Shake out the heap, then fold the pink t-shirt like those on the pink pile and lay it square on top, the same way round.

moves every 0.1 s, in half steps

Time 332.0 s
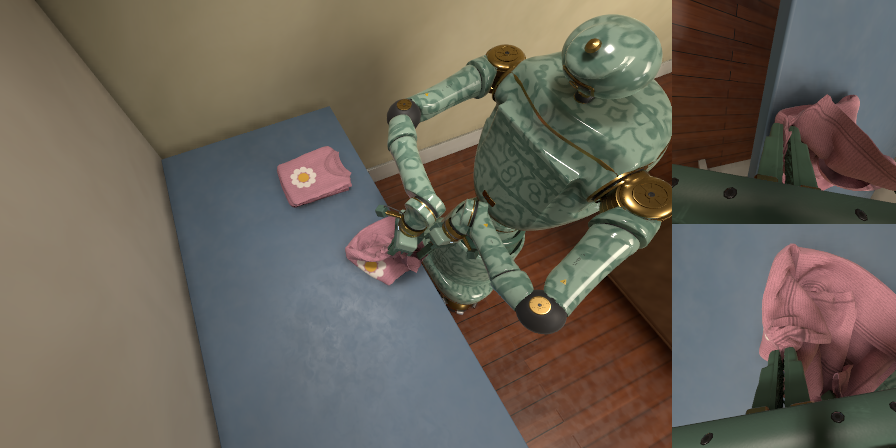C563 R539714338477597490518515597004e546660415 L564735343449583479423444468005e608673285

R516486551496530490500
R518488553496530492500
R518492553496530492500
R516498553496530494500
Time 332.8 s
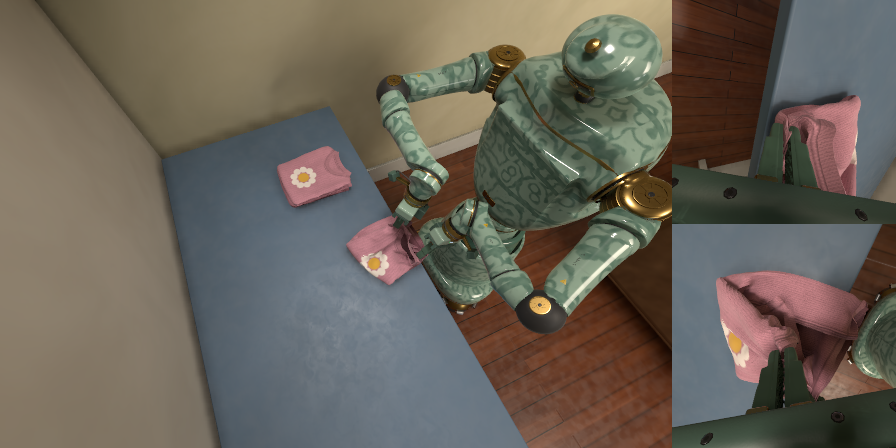C563 R545713359479597490558520579004e540655434 L564735343449583479423444468005e608673285

R516516549494530498500
R516518547494528500500
R515520545492526502500
R515524543490524506500
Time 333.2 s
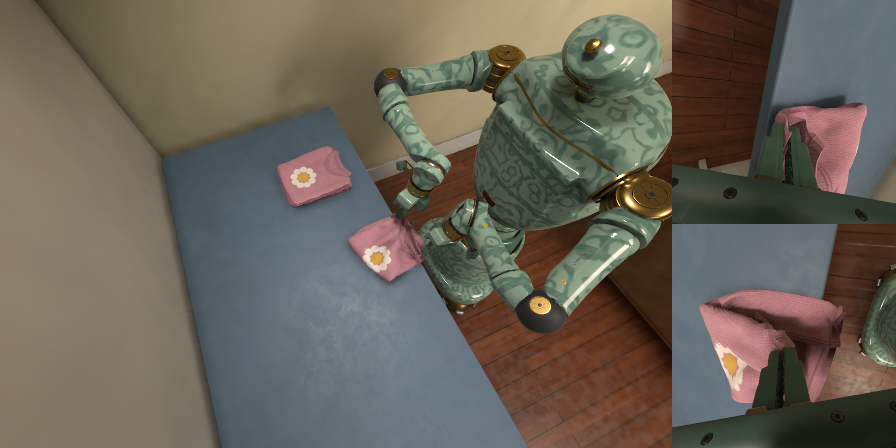C563 R548717369476597489572525565004e539656442 L564735343449583479423444468005e608673285

R513528540490524508500
R511534538490524510500
R511536536490522510500
R509538530488522510500
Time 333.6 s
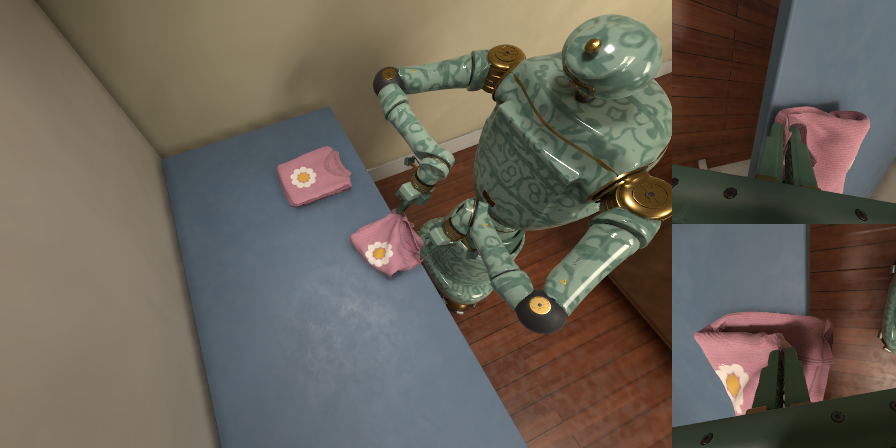C563 R551725377468594486580535550004e539660449 L564735343449583479423444468005e608673285

R509540524488520510500
R507540518490516510500
R508536514490512510500
R506530510492510510500
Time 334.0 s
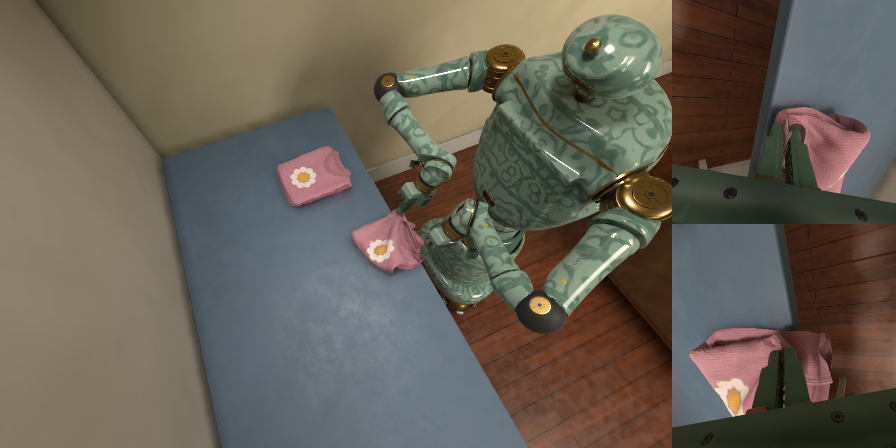C563 R552733380460590483582544537004e540667452 L564735343449583479423444468005e608673285

R502522506494508508500
R502512502
R502504502
hold
hold
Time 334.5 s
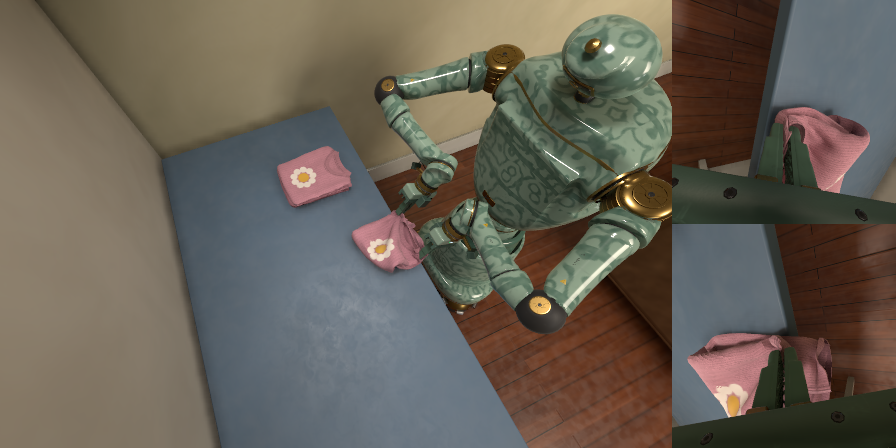C563 R552735381457589482582546534004e541670452 L564735343449583479423444468005e608673286

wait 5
R496500500 L498500498 B499500500
R492500498 L494500498 B497500500
R490498496 L490498496 B494500500
R486498496 L486498494 B492500500
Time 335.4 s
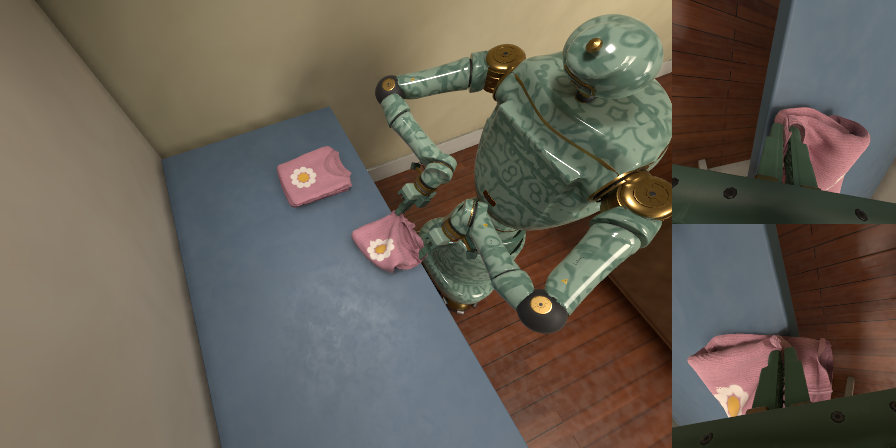C563 R552735380457589482582546534004e542670453 L564736343449583479423444468005e609673286

R482498493 L482498491 B490500500
R478498491 L478498489 B488500500
R474498489 L474498489 B486500500
R472498489 L472498489 B485500500
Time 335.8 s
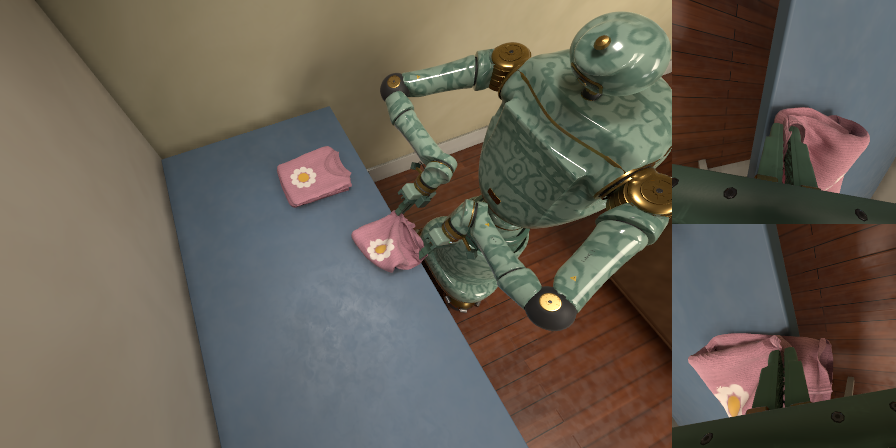C563 R552735380457589482582546534004e546669455 L564736343449583479423444468005e614672287

R472500489 L472498489 B484500500
R470498489 L470498487 B484500500
R470498489 L470500487 B484500500
R472498489 L472500487 B484500500
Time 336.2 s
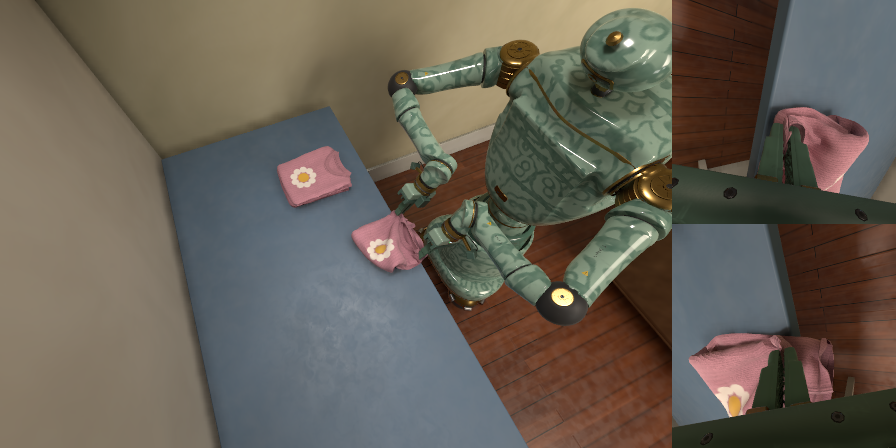C563 R551735380457589482582546534004e552669457 L564736343449583479423444468005e620671290

R474500491 L474498489 B485500500
R476498491 L476498489 B487500500
R478498491 L478500491 B488500500
R480500493 L482500491 B490500500
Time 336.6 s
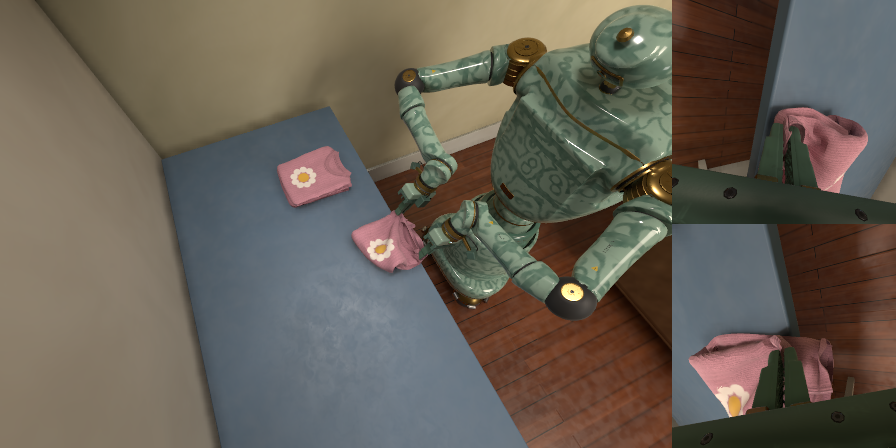C563 R551735380457589482582546534004e557669459 L564736343449583479423444468005e625671292

R488498496 L488498496 B492500500
R492498498 L490498496 B495500500
R496500498
hold
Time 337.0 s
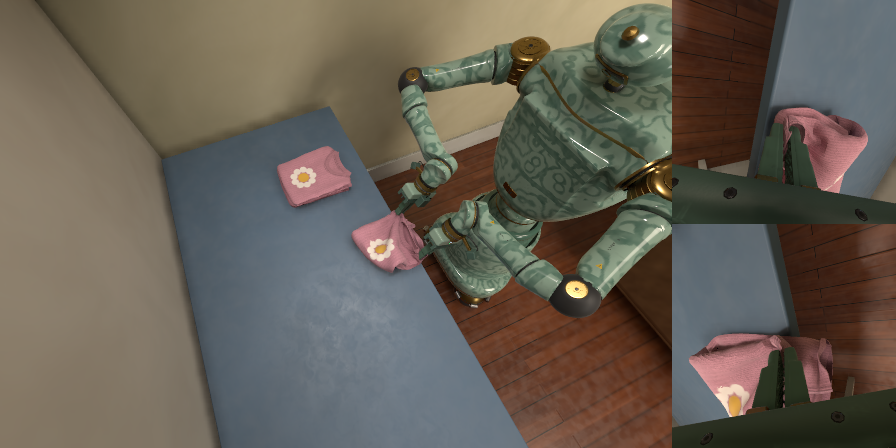C563 R552735380457589482582546534004e559668459 L564735343448583479423444468005e626671293

R500500500
hold
hold
hold
R504500502498500506500 L504500502498500504500
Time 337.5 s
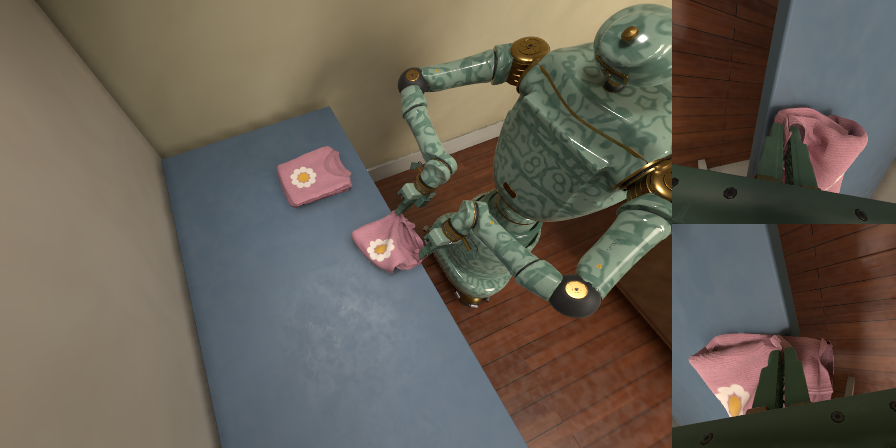C563 R551735380457588482582547534004e559669459 L564735343448583479423444468005e626671293

R506502502496500512500 L506500502498500506500
R510504504493500516500 L510502504496500510500
R510502504493500520500 L510504502496500512500
R512504506491500522500 L510504504494500512500
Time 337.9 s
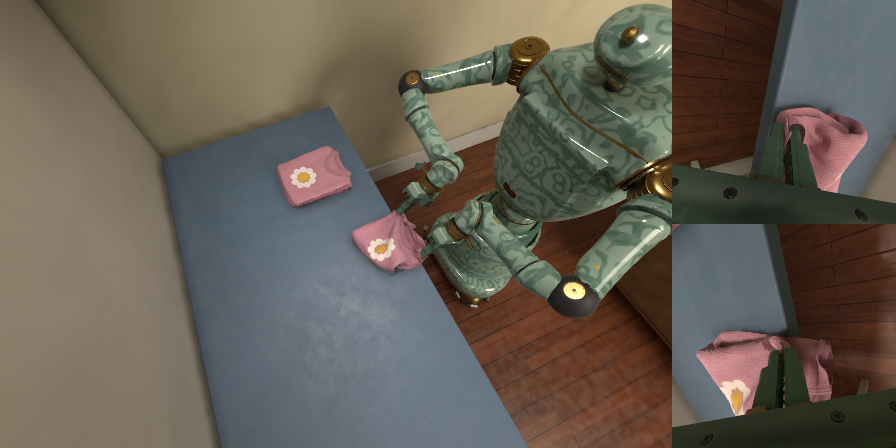C563 R553736381447582478575558532004e560671460 L565736343443579477427438470005e627673293

R514504506491500522500 L512502504494500512500
R514502506491502522500 L512504506494500512500
R514502504491500522500 L512504504496500512500
R510502504493500520500 L510502502496500512500
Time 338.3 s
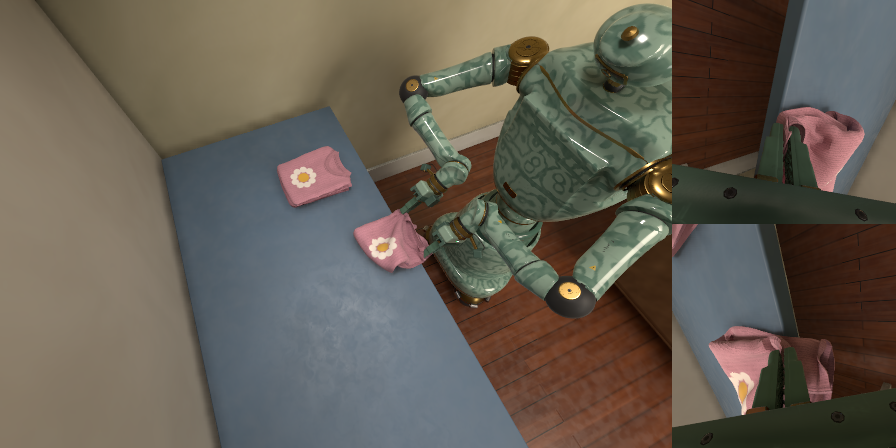C563 R556736382435571473565571528004e562677461 L567737344437573474433432472005e628676294

R508502504493500516516 L508502502
L504500502498500504500
hold
R502500500 L502498502500500502500
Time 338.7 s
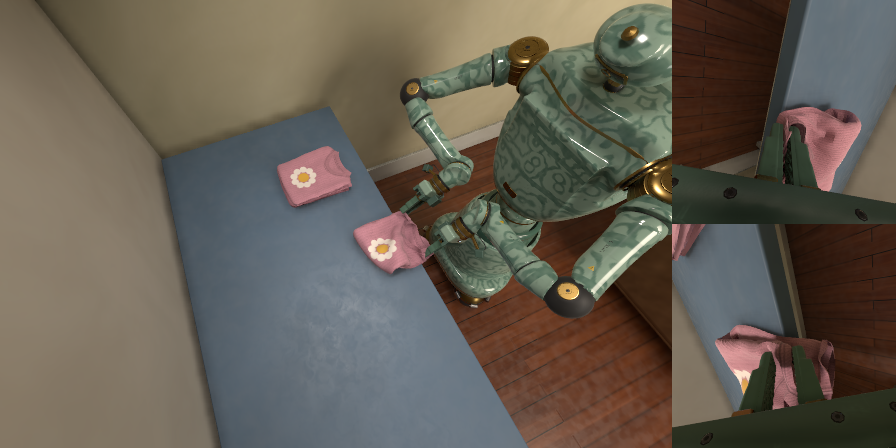C563 R556737383431567471562574526020e563679461 L568737344435571473434430473005e628677294

hold
hold
R502498500
R512492504
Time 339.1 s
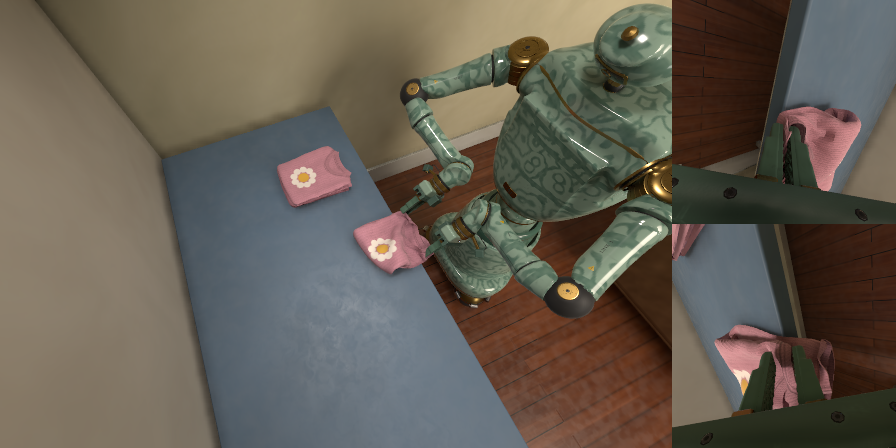C563 R557737383431567471562574526020e563680461 L568737345435571473435429473005e629678294

R524488509
R534486513e502506502
R538488515500500500540e504508500
R536490515e506512500
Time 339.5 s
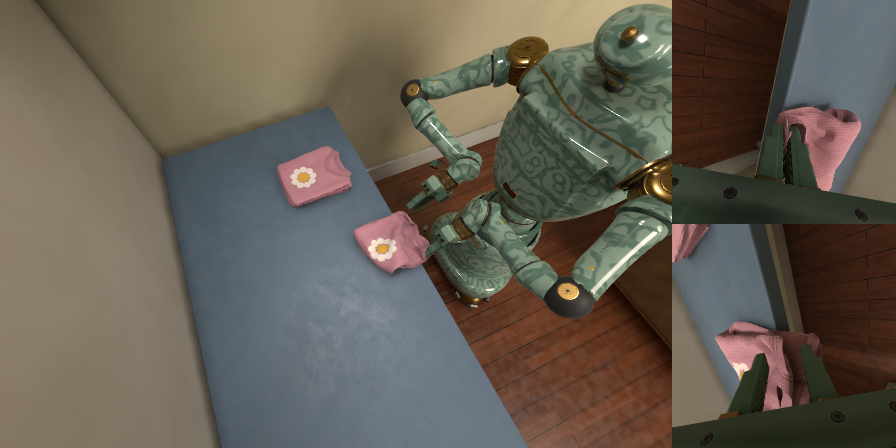C563 R564734385432567471562574526049e564681461 L568737345435571473435429473005e629678294

R530492513e506514500
R516494509e504508500 L500500500
R506496502
hold
hold
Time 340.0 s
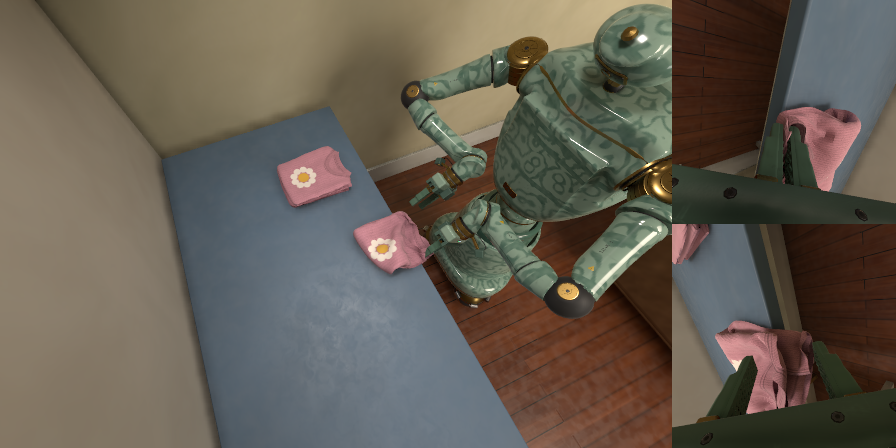C563 R566733387432567471562574526060e564682462 L568737345435571473435429473005e629678294

R500500500
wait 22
R500500500498500506468
R496500498496500512500
R492500496493500518500
